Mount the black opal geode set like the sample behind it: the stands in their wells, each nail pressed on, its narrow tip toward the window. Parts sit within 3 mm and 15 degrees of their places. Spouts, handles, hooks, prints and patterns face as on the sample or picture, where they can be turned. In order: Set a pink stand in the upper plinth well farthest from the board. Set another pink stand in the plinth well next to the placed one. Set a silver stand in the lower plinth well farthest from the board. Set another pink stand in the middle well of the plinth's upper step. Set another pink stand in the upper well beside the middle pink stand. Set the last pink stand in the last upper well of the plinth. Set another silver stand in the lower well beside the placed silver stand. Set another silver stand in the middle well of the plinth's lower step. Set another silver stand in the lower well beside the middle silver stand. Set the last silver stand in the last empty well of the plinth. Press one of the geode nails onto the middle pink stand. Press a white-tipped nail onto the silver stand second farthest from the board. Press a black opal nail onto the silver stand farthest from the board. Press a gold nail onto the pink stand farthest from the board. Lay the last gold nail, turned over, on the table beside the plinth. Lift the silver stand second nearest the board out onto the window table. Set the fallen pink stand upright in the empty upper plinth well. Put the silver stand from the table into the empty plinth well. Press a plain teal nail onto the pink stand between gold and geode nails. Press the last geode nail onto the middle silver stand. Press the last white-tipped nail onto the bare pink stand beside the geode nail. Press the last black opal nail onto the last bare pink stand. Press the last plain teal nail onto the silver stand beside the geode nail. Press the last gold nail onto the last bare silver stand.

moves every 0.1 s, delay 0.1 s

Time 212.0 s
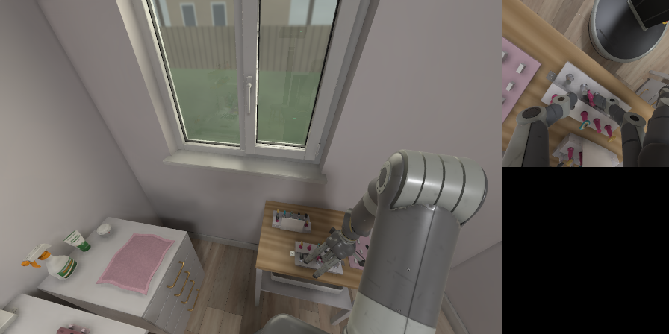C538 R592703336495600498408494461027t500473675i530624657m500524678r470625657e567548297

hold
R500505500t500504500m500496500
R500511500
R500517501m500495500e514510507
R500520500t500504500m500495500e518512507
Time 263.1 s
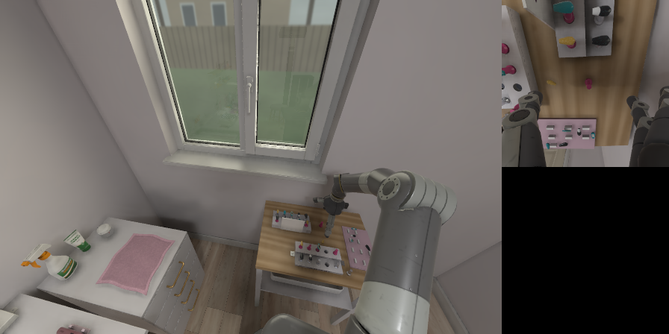C538 R604701388500600502527498596144t500415677i530625657m500582679r470624657e588571311

R494512507504498499500t500510499m500489499
R497516505t500508500m500489500
R499511502t500507500m500489500
R500505500501500500500t500506500m500488500
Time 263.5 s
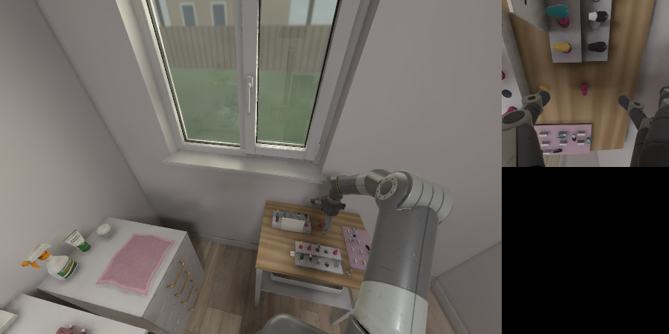C538 R602707390501600505525494597119t500426677i530625657m500568678r470624657e588573312

Rt500506499m500488500
Rt500507499m500488500
Rt500508499m500488500
Rt500509500m500488500
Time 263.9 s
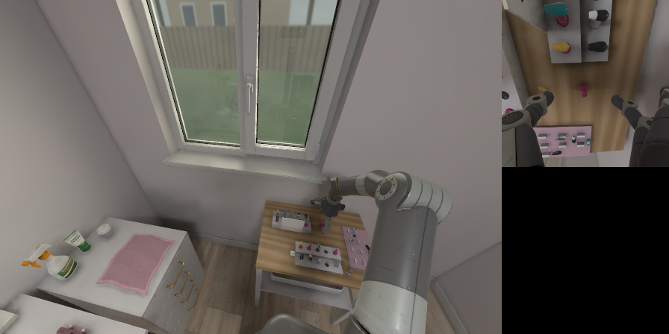C538 R602707390501600506525494597099t500432676i530625657m500555678r470624657e588573312

Rt500509500m500488500
R501500500t500510500m500488500
Rt500510500m500488500
R501500500t500510500m500488500
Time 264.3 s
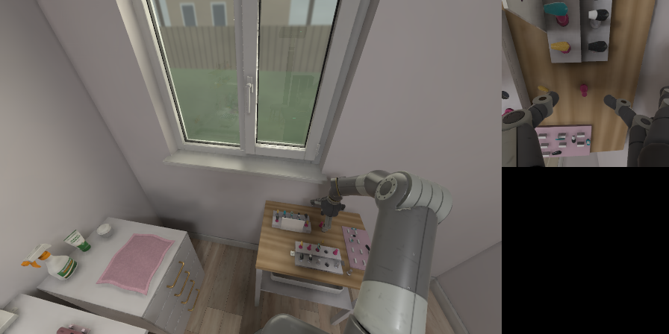C538 R602707390501600506525494597072t500444676i530625657m500539678r470624657e588573312

Rt500509500m500488500
Rt500512500m500489500
Rt500512500m500495500
Rt500512500m500496500
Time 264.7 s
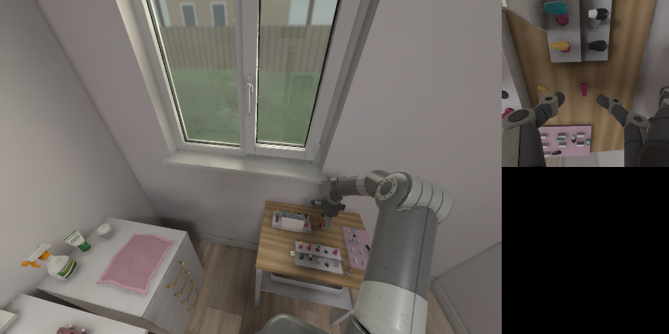C538 R602707390501600506525494597049t500456676i530625657m500528678r470624657e588573312

Rt500512500
Rt500512500
Rt500501500m500498500
Rt500508498i500497503m500486496r500498501
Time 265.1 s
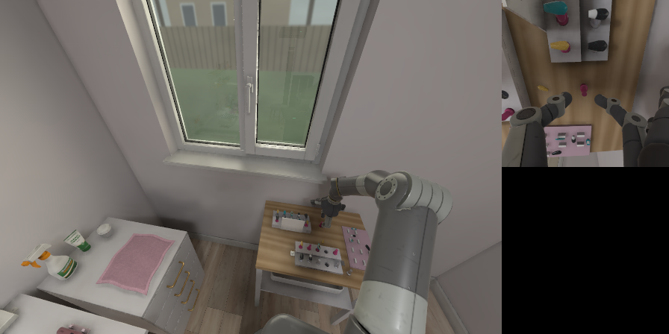C538 R602707390501600506525494597038t500466676i530625657m500527678r470624657e588573312

Rt500504500i500500501m500499500r500500499
Rt500505500m500502500r500501499
Rt500503501i500501499m500507502
Rt500503500m500497501
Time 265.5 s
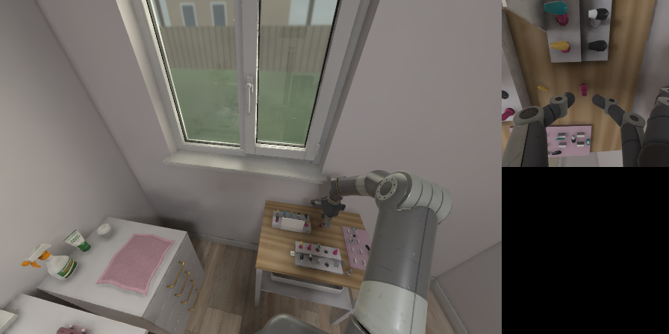C538 R602707390501600506525494597032t500470676i530624658m500525678r470625657e588573312

R500504499t500505500m500496500
R500509499t500505500m500495500
R500516500t500505500m500495500
R500519500t500505500m500495500
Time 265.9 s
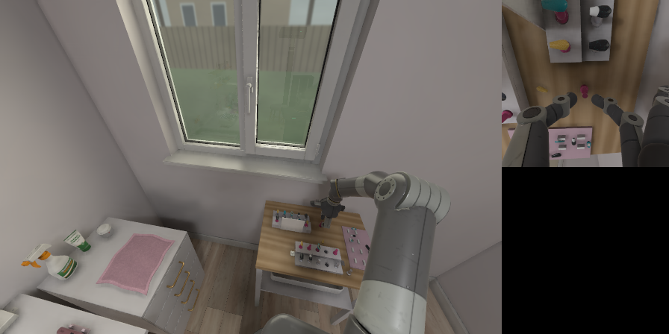C538 R602710390501600506525494597022t500474676i530623659m500520678r470625657e588576314

R500516500t500505500m500495500
R500508500t500505500m500495500
Rt500505500m500495500
Rt500505500m500495500
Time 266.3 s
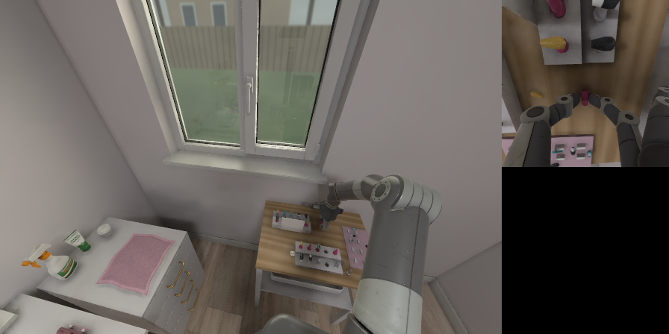C538 R602715390501600506525494597011t500480676i530623659m500514678r470625657e589578315

Rt500502500m500498500
Rt500504498i500501499m500492496r500498502
Rt500509496i500497502m500485493r500494505
R500499500t500513495i500493505m500479490r500493506
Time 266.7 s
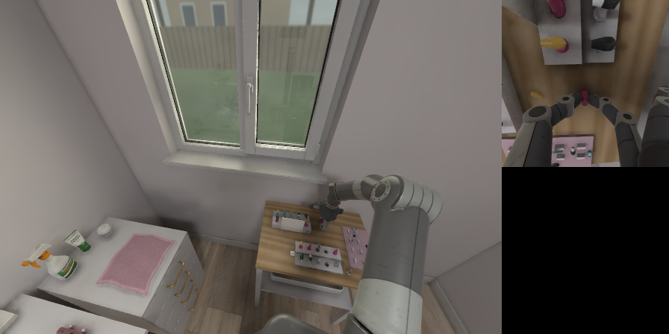C538 R602715390501600506525494597008t500481675i530619662m500512678r470621660e589578315

R500490500t500512495i500492507m500481491r500493506
R499480498t500513495i500494504m500481491r500492506
R498470488501500499500i500497502r500492506
R495466475502500499500i500496503r500492506
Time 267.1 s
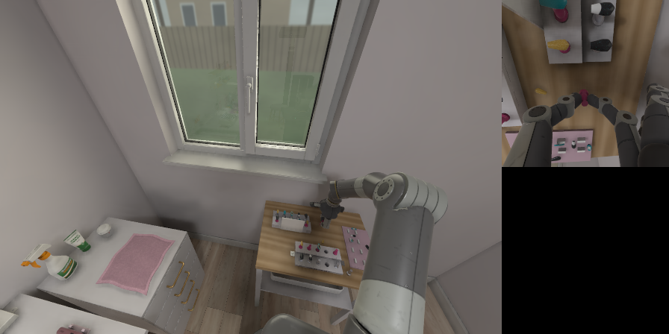C538 R602707388502600507525493597007t500482675i530610668m500512677r470613666e587572311

R492475458503500499500t500512495i500493504r500492505
R489489446504500499500i500495503
R488498440505500499500i500498501r500497502
R488501439504500499500i500497502r500495503
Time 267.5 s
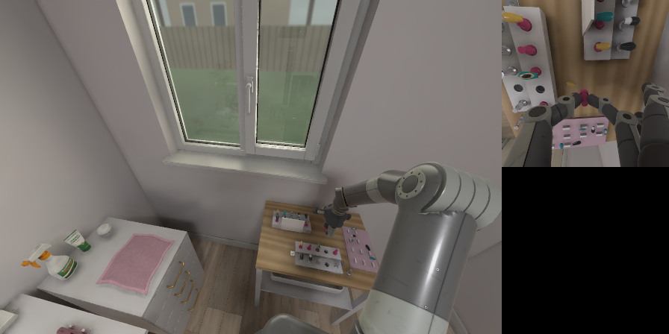C538 R597700363504599515525484596007t500482675i530605672m500512677r470606671e583555297

R489505446503500500500
R491508458503500500500i500497502r500497501
R495510477i500499500r500499500
R499508492i500501499r500498501
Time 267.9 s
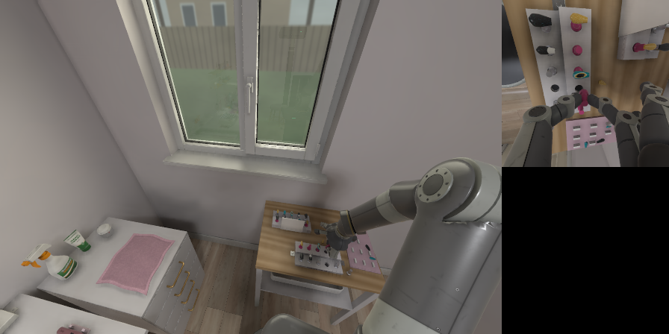C538 R594703349505598519525480595007t500482675i530602674m500512677r470602673e580548290

R500506499i500500499r500496502
R500502501i500498501
Ri500496502
Ri500495502r500498501
